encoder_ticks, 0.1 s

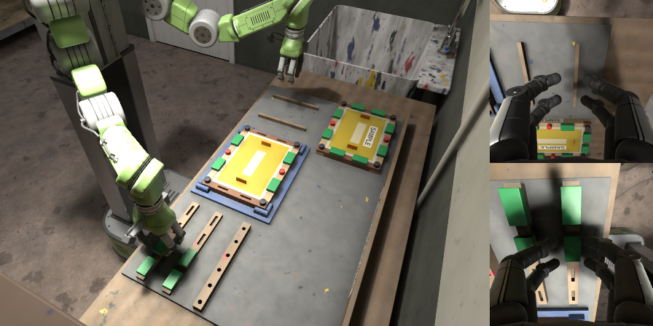R joints 31 -14 49 73 128 137 -83, 413 -399 49, 0 0 -100, -100 0 0, 37, tips 18 -27 146, 18 27 147, -18 27 146, -18 -27 146. L joints 17 -16 65 67 112 157 5, 460 313 130, 0 0 -100, 0 100 0, 30, tips 18 23 146, 18 -23 146, -18 -23 147, -18 23 147. Torso joints 737. Base. Camera 800 -720 813, -31 62 -72, 89 45 0
2403,1890,2600,2880,3504,3611,1101,37,18,-27,146,18,27,147,-18,27,146,-18,-27,146,2241,1869,2786,2813,3318,3838,2101,30,18,23,146,18,-23,146,-18,-23,147,-18,23,147,737,0,0,2048

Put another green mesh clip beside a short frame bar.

2403,1891,2595,2881,3508,3605,1105,36,18,-25,146,18,24,147,-18,24,146,-18,-24,146,2241,1869,2787,2813,3318,3838,2101,30,18,24,147,18,-23,146,-18,-22,147,-18,22,147,737,0,0,2048
